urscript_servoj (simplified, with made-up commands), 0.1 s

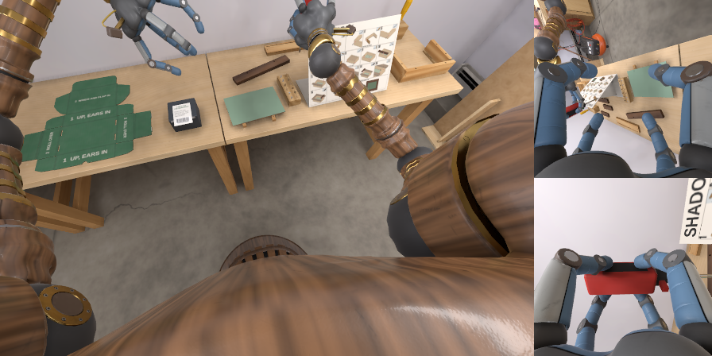R joints 66 49 -79 124 -14 -61 -77, 824 -351 384, 98 -19 -1, 13 71 -69, 54, tips 0 -36 177, 38 0 177, -2 37 177, -39 2 177. L joints 35 78 -65 81 114 -93 -16, 725 57 367, -24 -66 -71, -49 71 -50, 114, tips 0 66 179, 67 0 179, 0 -67 179, -66 0 178. Torso joints 321. Base. Camera 97 -17 743, 40 -11 -91, -26 -97 0
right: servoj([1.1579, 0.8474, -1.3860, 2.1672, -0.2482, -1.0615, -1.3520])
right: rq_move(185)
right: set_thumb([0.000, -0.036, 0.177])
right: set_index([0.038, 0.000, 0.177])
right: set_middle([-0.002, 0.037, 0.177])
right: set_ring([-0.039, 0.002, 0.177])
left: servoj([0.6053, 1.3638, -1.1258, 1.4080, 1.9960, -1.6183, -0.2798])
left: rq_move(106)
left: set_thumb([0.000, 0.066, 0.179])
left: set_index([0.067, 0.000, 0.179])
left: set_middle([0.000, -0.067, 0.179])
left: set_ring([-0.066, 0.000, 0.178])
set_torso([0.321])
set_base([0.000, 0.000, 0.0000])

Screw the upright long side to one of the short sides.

right: servoj([1.0807, 0.7357, -1.4234, 2.1913, -0.4824, -1.2586, -1.3305])
right: rq_move(205)
right: set_thumb([-0.002, -0.008, 0.162])
right: set_index([-0.006, 0.018, 0.148])
right: set_middle([0.013, -0.008, 0.147])
right: set_ring([0.005, -0.011, 0.149])
left: servoj([0.6059, 1.3633, -1.1257, 1.4089, 1.9959, -1.6177, -0.2796])
left: rq_move(107)
left: set_ring([-0.067, 0.000, 0.178])
set_base([0.000, 0.000, 0.0002])
